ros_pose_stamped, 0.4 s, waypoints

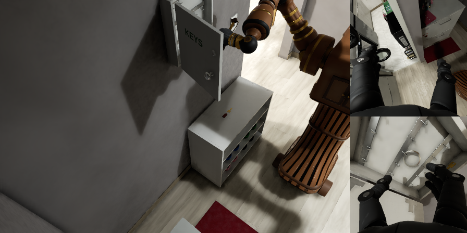R 437 -649 1475, -1 -100 -7, -64 6 -77, 76, tips 0 -48 145, 23 46 146, 0 46 147, -23 46 146. L 394 605 1482, 75 -8 -65, -38 -87 -33, 126, tips 0 76 145, 23 -74 147, 0 -74 147, -23 -74 147. Camera 1311 30 2216, -41 -47 -78, -66 74 -10
right_pose: {position: {x: 0.4366, y: -0.6494, z: 1.4745}, orientation: {x: 0.246, y: -0.688, z: 0.642, w: 0.235}}
right_gripper: {position: 0.0757}
right_thumb: {thumb_x: 0.0000, thumb_y: -0.0476, thumb_z: 0.1450}
right_index: {index_x: 0.0230, index_y: 0.0456, index_z: 0.1465}
right_middle: {middle_x: 0.0000, middle_y: 0.0457, middle_z: 0.1471}
right_ring: {ring_x: -0.0230, ring_y: 0.0459, ring_z: 0.1462}
left_pose: {position: {x: 0.3939, y: 0.6051, z: 1.4818}, orientation: {x: -0.875, y: 0.248, z: -0.410, w: 0.072}}
left_gripper: {position: 0.1261}
left_thumb: {thumb_x: 0.0000, thumb_y: 0.0758, thumb_z: 0.1449}
left_index: {index_x: 0.0230, index_y: -0.0741, index_z: 0.1465}
left_middle: {middle_x: 0.0000, middle_y: -0.0741, middle_z: 0.1465}
left_ring: {ring_x: -0.0230, ring_y: -0.0741, ring_z: 0.1465}

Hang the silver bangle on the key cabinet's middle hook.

finished: true
